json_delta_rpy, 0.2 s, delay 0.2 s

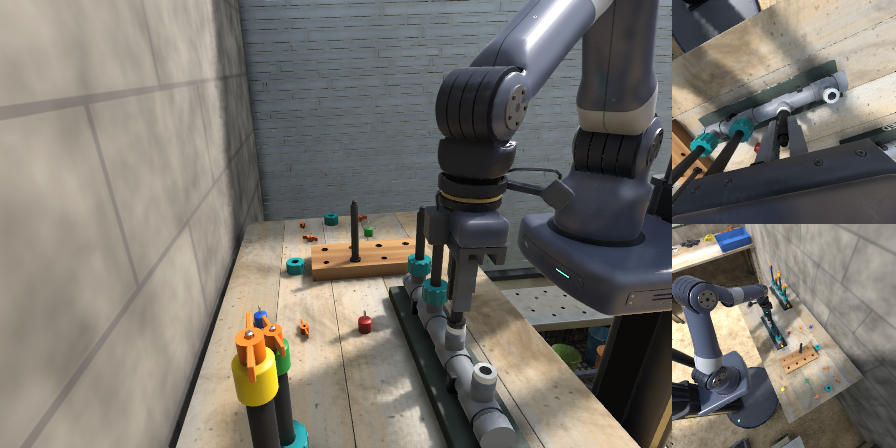R 451 264 135, 0 0 -100, 11 99 0, 14. Base. Camera 628 636 401, -7 -92 -39, -99 10 -4

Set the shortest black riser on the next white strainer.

{"arm": {"grip": 0.08}}
